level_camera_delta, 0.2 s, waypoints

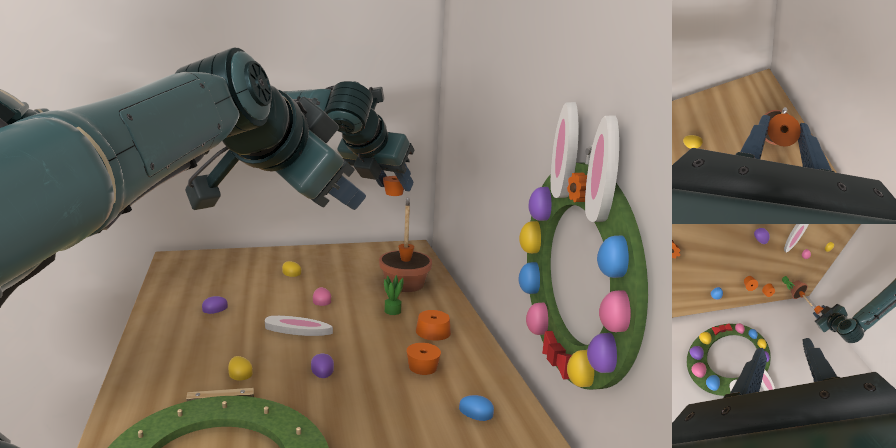R -2 184 656, 42 54 73, -65 -39 65, 51. L 101 302 1075, 40 71 58, 83 -1 -56, 40. Base. Camera 1317, 0 33 94, 100 0 0

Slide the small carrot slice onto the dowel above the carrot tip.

R500500500500500500500 L510503514500500500495 B500500500
